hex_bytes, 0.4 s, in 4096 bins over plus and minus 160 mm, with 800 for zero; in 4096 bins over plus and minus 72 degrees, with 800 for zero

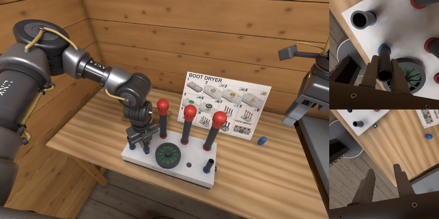R 318 273 237, 1 100 0, 65 0 76, 34. L -83 543 315, 1 100 0, 83 -1 55, 21. Base. Camera 696, 0 73 69, 100 0 0

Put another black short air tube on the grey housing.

800800800800800800B0D8037FD8E7800800800FFE800800800
